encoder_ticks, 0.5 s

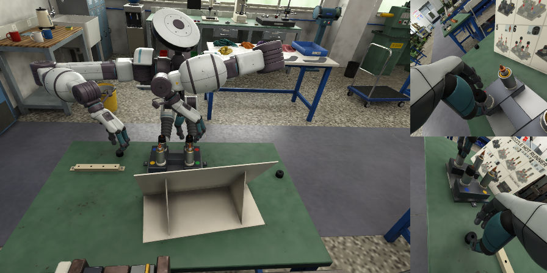R joints 128 80 -82 130 95 -59 0, 587 -260 65, 0 0 -100, 64 77 0, 39, tips 21 29 153, 34 88 155, 9 88 154. L joints 157 23 -107 117 104 -111 166, 604 55 123, 0 0 -100, -17 -99 0, 39, tips 22 -28 153, 34 -87 154, 9 -88 154. Torso joints 249. Base. Camera 1422 32 717, -81 9 -58, 7 100 6
3499,2962,1109,3531,3126,1380,2051,39,21,29,153,34,88,155,9,88,154,3837,2314,829,3382,3233,790,3942,39,22,-28,153,34,-87,154,9,-88,154,249,0,0,2048

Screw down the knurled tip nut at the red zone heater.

3499,2963,1109,3531,3126,1380,2051,39,22,28,154,34,88,154,9,88,154,3837,2316,830,3385,3227,791,3934,22,22,-34,153,33,-82,154,9,-83,153,249,0,0,2048
